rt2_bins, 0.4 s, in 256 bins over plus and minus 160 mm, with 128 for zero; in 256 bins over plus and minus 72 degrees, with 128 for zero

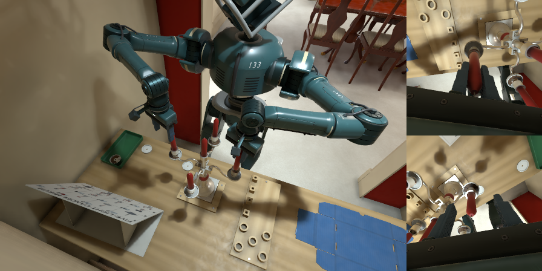R 426 -160 361, 0 0 -100, -31 -95 0, 66. L 397 120 339, 1 -3 -100, -30 -95 3, 20. Base. Camera 840 176 961, -59 -26 -77, -41 91 1

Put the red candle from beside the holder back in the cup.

0 128 128 128 128 128 128 101 126 128 127 128 128 127 223 128 128 128
